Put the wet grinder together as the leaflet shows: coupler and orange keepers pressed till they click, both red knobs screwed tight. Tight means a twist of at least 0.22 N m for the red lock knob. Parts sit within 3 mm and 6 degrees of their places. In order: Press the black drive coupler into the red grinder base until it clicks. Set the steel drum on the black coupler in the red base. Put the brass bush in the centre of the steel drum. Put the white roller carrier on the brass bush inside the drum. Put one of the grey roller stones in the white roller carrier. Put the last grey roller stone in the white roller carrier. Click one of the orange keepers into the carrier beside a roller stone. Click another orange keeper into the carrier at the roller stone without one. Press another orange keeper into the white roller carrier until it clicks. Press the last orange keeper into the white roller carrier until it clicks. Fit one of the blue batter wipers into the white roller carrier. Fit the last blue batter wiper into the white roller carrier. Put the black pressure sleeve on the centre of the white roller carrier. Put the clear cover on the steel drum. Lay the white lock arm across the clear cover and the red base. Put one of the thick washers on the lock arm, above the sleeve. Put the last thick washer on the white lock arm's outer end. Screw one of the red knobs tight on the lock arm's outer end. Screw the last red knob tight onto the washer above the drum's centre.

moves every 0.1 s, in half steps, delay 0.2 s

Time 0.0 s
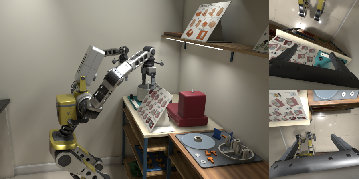C516 R520596613500600500538500408110e473571568 L478606704500600500461500592110e413568730

hold
R500496500 L500498500
R500488500e500488500 L500488500e500488500
R500478500e500476500 L500476500e500476500
R500468500e501466498 L500466500e500464500
R500458500e500460500 L500458500e500460500
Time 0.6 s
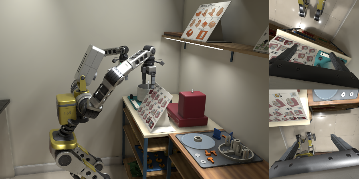C516 R520593613500600500538500408110e473569568 L478603704500600500461500592110e413565730

R500448500e501454504 L500450500e501456498
R500446500e500454506 L500448500e501456496
R500454500e499456504 L500452500e501458498
R500460500e500458500 L500458500e500460500
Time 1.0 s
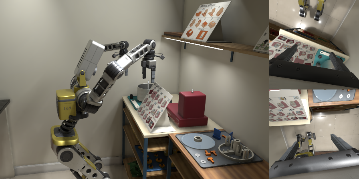C516 R520583613500600500538500408110e473560569 L478593704500600500461500592110e413556730

R500462500e501460498 L500462500e499460502
R500460500e501460498 L500460500e500458500
R500458500e500458500 L500458500e500458500
R500458500e500458500 L500460500e500458500
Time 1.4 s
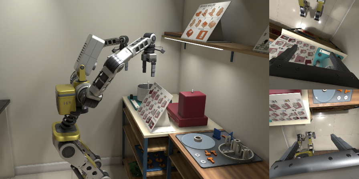C516 R520574613500600500538500408110e473551569 L478584704500600500461500592110e413547730

R500458500e500458500 L500460500e500458500
R500458500e500458500 L500458500e500458500
R500458500e500458500 L500456500e500458500
R500458500e500458500 L500458500e500458500
